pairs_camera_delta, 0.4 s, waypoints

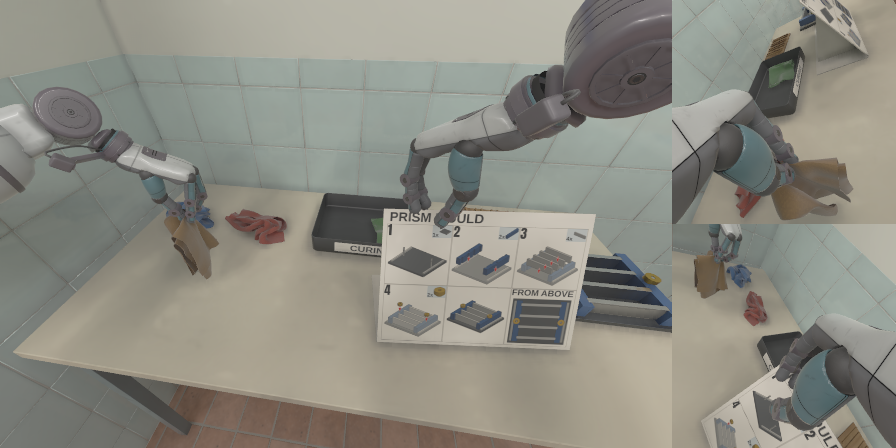R 147 -24 412, 0 77 64, -55 -54 64, 24, tips 21 35 154, 30 80 155, 6 80 155. L -341 -24 609, 0 77 64, -93 24 -28, 0, tips 21 -47 153, 33 -62 155, 5 -60 153. Base. Head 6 40. Camera 589, 0 -77 -64

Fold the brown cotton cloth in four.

R: grip=+1 thumb thumb_x=+0 thumb_y=+0 thumb_z=+0 middle middle_x=+0 middle_y=+0 middle_z=+0 | L: position x=+0 y=+0 z=+0 thumb thumb_x=+4 thumb_y=-27 thumb_z=-11 index index_x=-5 index_y=+19 index_z=-9 middle middle_x=+1 middle_y=+7 middle_z=-4 | base forward=+0 left=+0 turn_left=+0.0
